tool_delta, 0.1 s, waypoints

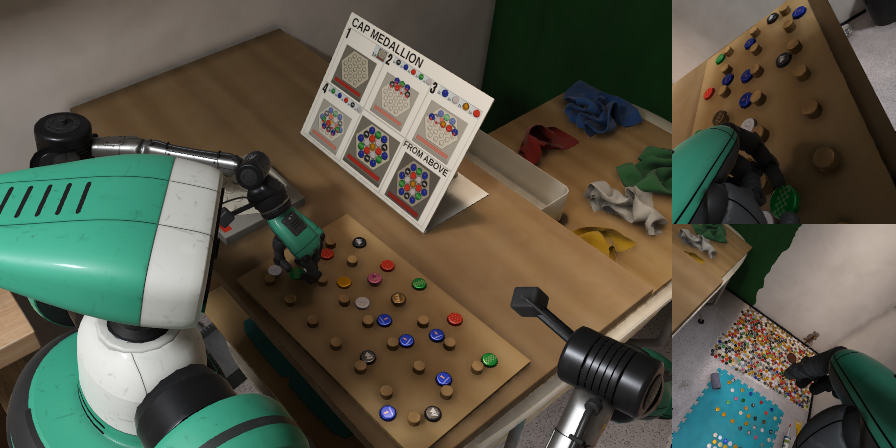R 297 689 410, 0 100 0, 82 0 57, 96, tips 15 -12 123, 21 106 124, 4 106 125, -13 107 122, -28 104 102. L -70 1025 908, -2 100 1, -81 -2 59, 13, tips 18 -27 107, 18 -65 109, 7 -44 67, -10 -41 60, -21 -40 54. Base. Camera 1914, 0 70 71, 100 0 0

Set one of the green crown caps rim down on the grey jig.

R500501499500500500500 L457568502500500500487t500498498i500503498m500500501r500501501l501500501 B500500500
